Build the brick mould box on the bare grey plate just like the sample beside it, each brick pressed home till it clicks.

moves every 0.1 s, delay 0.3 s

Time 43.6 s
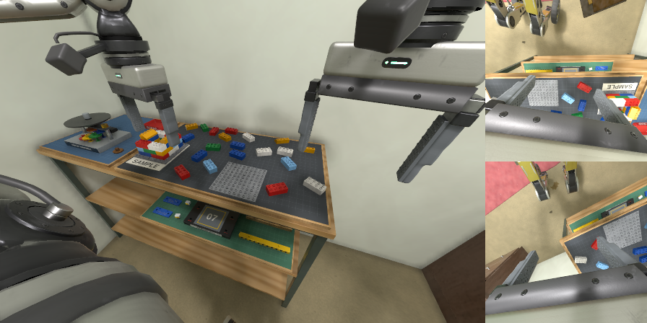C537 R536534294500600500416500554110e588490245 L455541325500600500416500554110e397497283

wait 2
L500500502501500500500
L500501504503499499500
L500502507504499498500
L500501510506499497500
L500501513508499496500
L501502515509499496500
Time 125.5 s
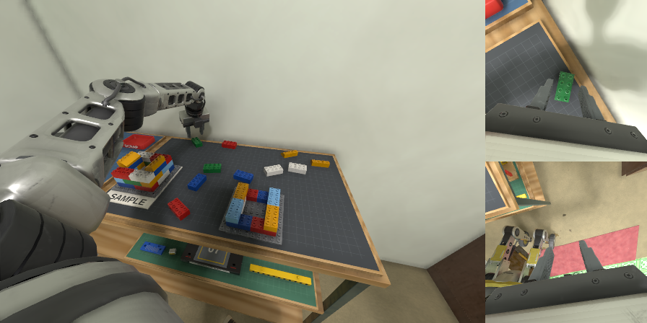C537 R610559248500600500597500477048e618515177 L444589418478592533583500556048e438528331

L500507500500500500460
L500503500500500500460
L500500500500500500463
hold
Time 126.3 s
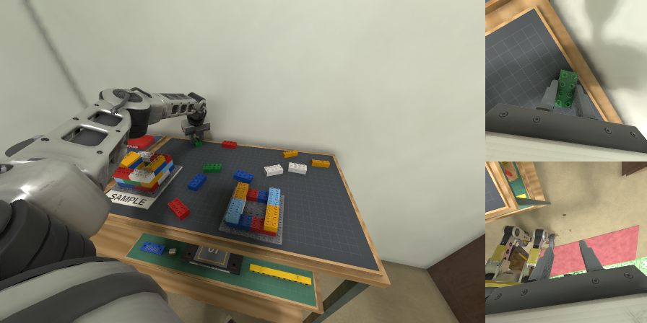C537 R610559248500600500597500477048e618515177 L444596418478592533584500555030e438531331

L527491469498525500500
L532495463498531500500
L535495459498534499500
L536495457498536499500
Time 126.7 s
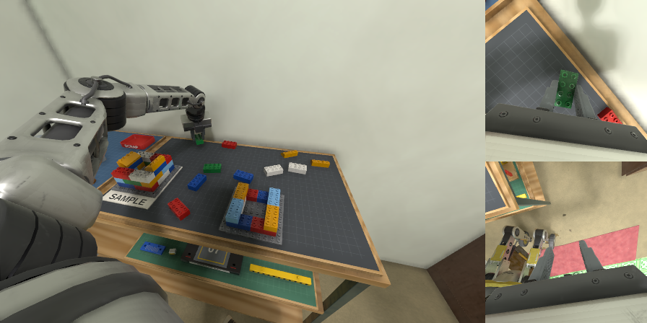C537 R610559248500600500597500477048e618515177 L452589409487592536595500533030e426524326

L537496456498536500500
L537496455498536500500
L537496454498537500500
L536496454498537501500e495497496
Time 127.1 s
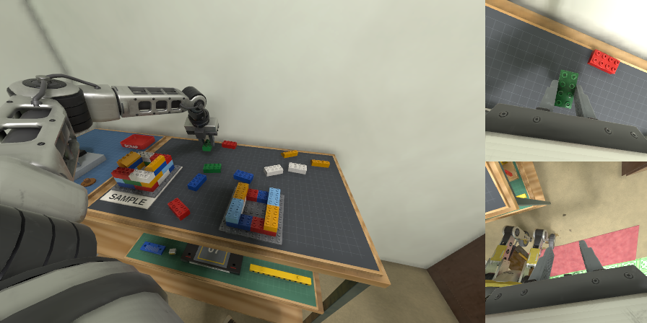C537 R610559248500600500597500477048e618515177 L468587391507593536598500481030e414525320

L536496455498536501500
L536495454498536501500
L535496454498536501500
L534496454499536501500
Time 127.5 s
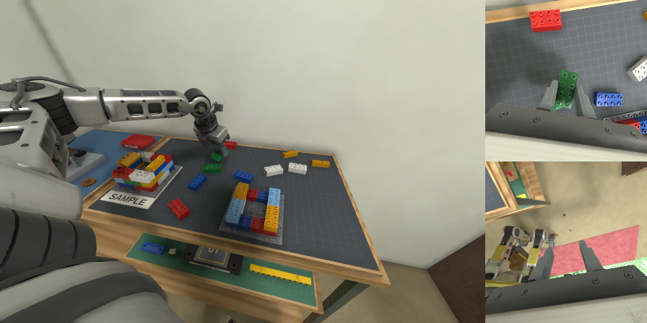C537 R610559248500600500597500477048e618515177 L484585371523594525573500432030e411525318

L534496454499536502500
L533497454499536502500
L533499455499535501500e524491512
L528501461499530501500e524491511
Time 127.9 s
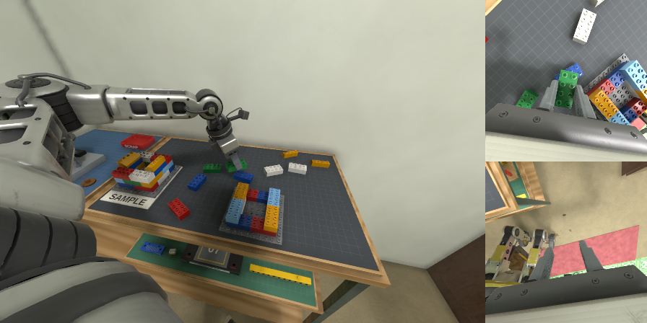C537 R610559248500600500597500477048e618515177 L499583351530595509527501404030e416523320

L520500471500522501500e519494508
L511501483500513500500e511496504
L504500494e504498501
Le501500500
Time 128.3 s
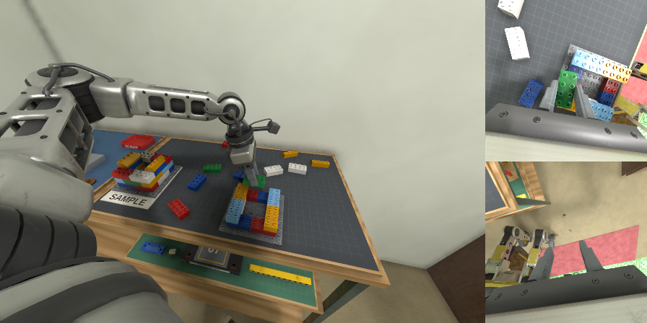C537 R610559248500600500597500477048e618515177 L511583334529596495482500402030e425520325

hold
L500500501500500500500
L500504501
L500508500
L500508500
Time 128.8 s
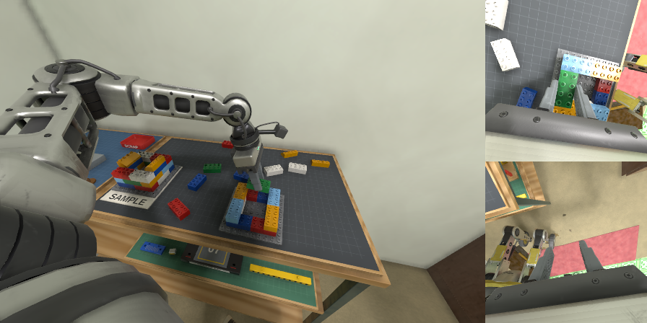C537 R610559248500600500597500477048e618515177 L513582332529596493478500403030e426519325

L501504500
L501503500499500496500
L500505500498499491500
L499507500498499491500
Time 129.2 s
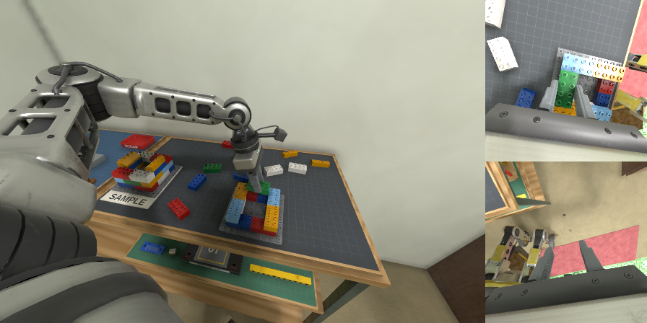C537 R610559248500600500597500477048e618515177 L513585332529596493477500403030e427520326

L500508500499500495500
L500512500
L499517500
L499516499
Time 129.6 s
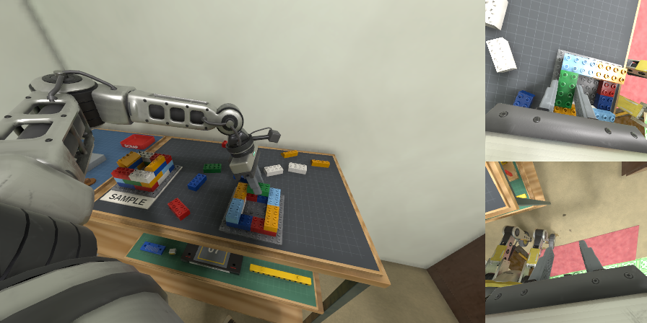C537 R610559248500600500597500477048e618515177 L513588332539592492478500402030e422524324

L499514499
hold
hold
L499516499
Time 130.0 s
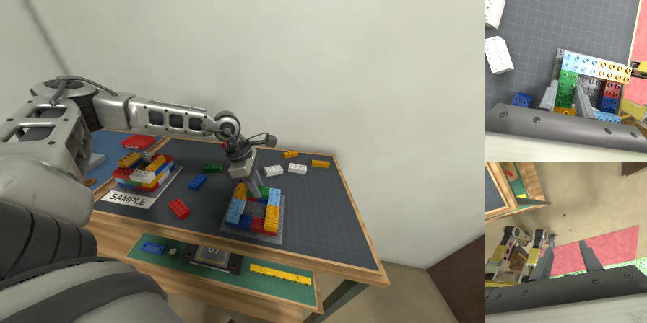C537 R610559248500600500597500477048e618515177 L513590333540591492478501403030e421525325

L498519499
L498519499
hold
hold
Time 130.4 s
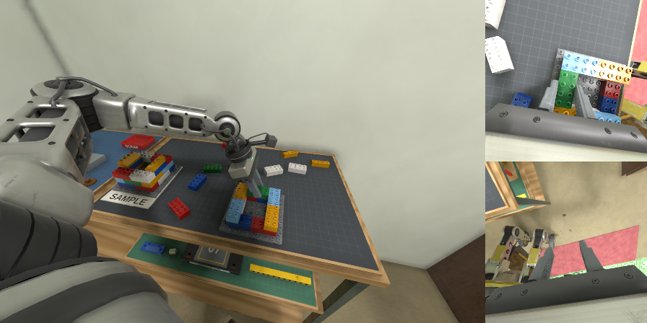C537 R610559248500600500597500477048e618515178 L513590333541591492478501403030e421526325

L499510499
L499502500499500503513
L500500500
hold
hold
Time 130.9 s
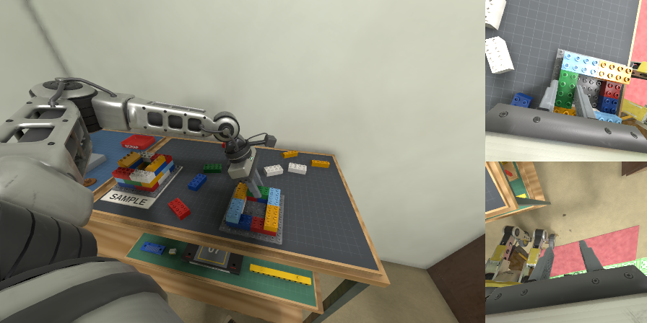C537 R610559248500600500597500477048e618515177 L513590333541591492478501403030e421526324

L500497500
L499485502500499500500
L498474507500496500537
L492480526500486499500
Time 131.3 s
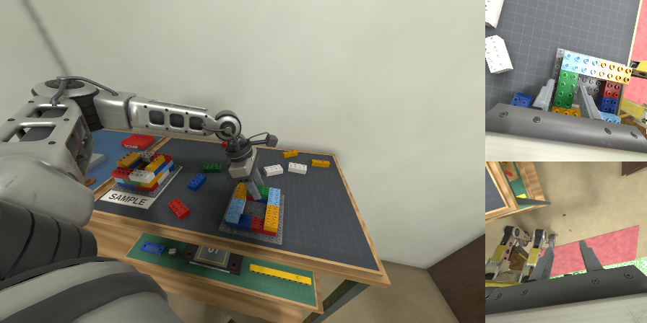C537 R610559248500600500597500477048e618515177 L513590332539592491478500402043e422525324

L486492546500475497500e488499493
L483500556500470496500
L483503557500469497500
L482505557501469497500
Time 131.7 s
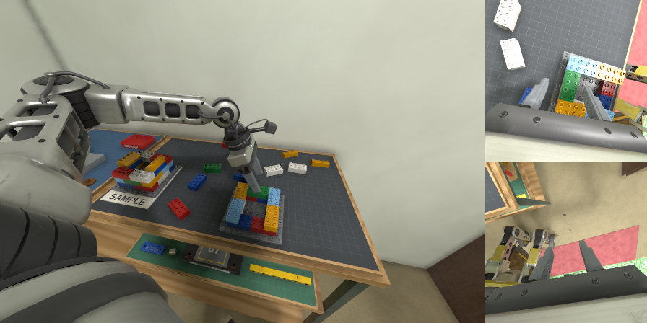C537 R610559248500600500597500477048e618515177 L510582341541591497493500400080e418524322

L481505558502469497500
L481505557502469497500
L481504557502469497500e509498505
L480504557503469498500e513497507
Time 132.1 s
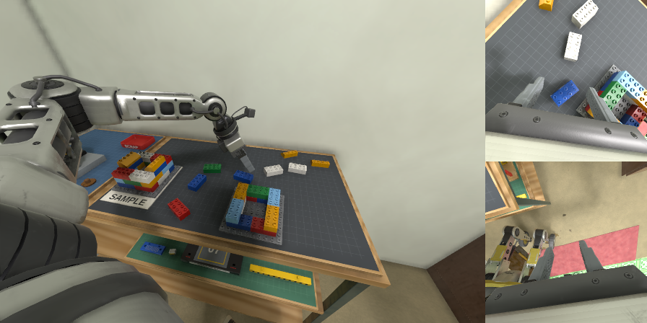C537 R610559248500600500597500477048e618515177 L502583366542589518539500408080e416526321

L480503557503469498500e518497509
L480504555503470498500e523497511
L481503553503471499500e526499511
L485503542503477499500
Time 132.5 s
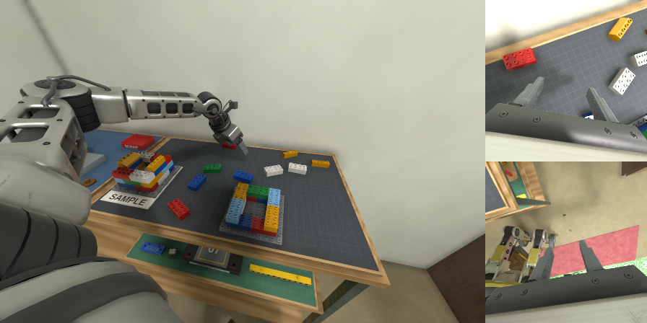C537 R610559248500600500597500477048e618515177 L493585391532586538577500436080e422525324

L490502528503484500500
L495501514502491500500
hold
hold
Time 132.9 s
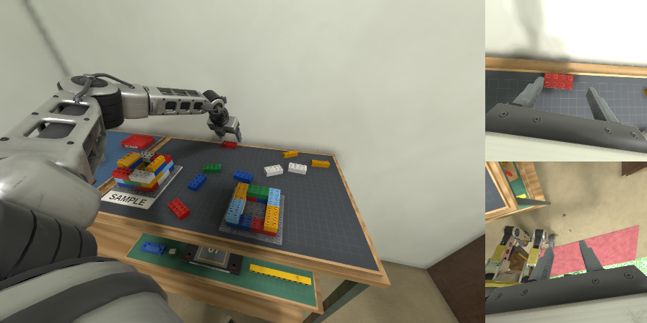C537 R610559248500600500597500477048e618515177 L485587411517584551595499470080e431525329

L501500500
L500501500
L500509500
L500518500
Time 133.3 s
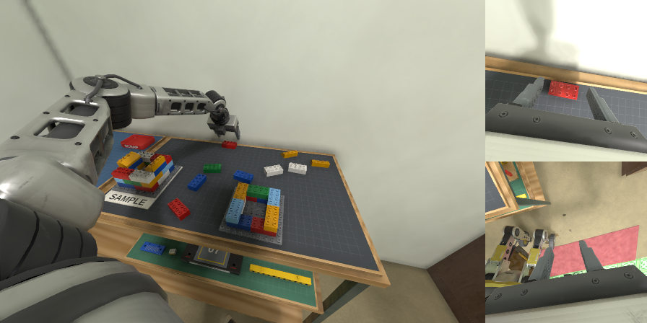C537 R610559248500600500597500477048e618515177 L484587413514584553597500475080e432525329

L501520500
L500517499
L500511500
L500507500500500500460
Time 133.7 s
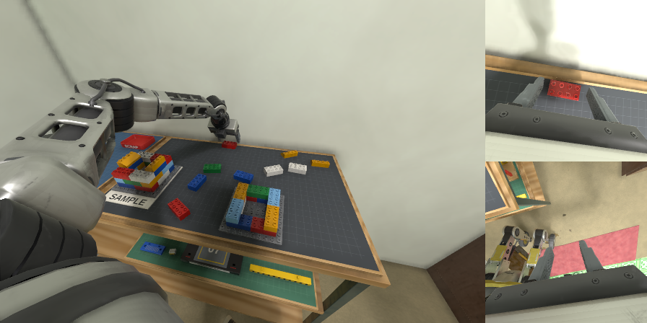C537 R610559248500600500597500477048e618515177 L484593413514584553597500474080e433527329

L500503500500500500460
L500501500500500500460
L500500500500500500490
L500498499500500500490
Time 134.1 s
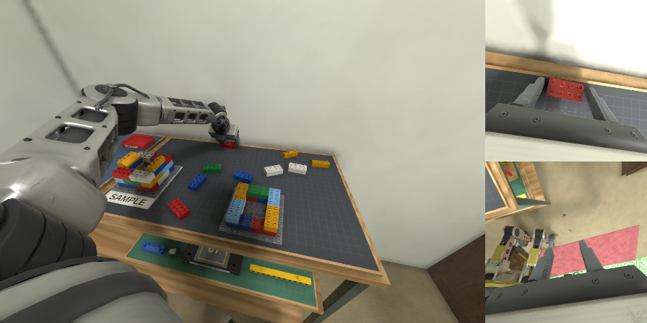C537 R610559248500600500597500477048e618515177 L484596413514584553597500474062e434529330

L502487493500500500490
L506477485
L514479468
L521489453e487485493
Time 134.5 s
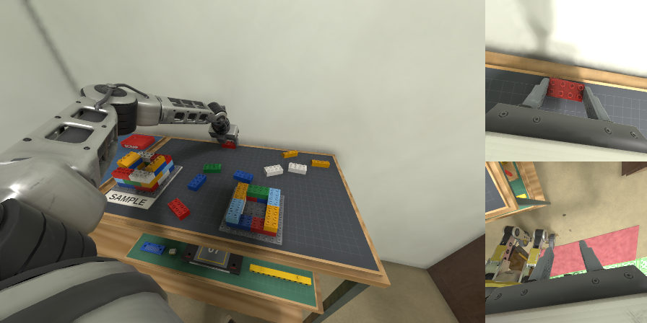C537 R610559248500600500597500477048e618515177 L485594412514584553597500474062e433528329

L523494446499499500500e490488494
L523494445
L523494445
L523494445
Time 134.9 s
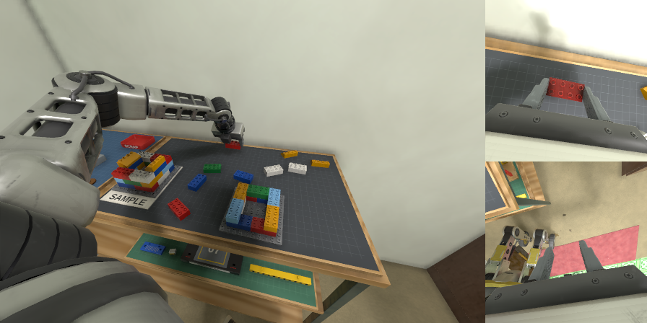C537 R610559248500600500597500477048e618515177 L493587394514584553597500475062e427522326

L524494445500499500500
L524494445e517488504
L524494445
L524495445499499501500
